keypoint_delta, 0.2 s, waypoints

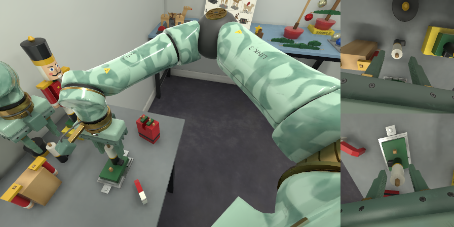R -168 408 244, 0 100 -2, -97 0 24, 47. L -354 388 265, -1 100 -1, 35 1 94, 51. Base. Camera 499, 0 72 69, 100 0 0

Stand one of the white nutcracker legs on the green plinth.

R500498501 L501531500499499501499500501 B500500500
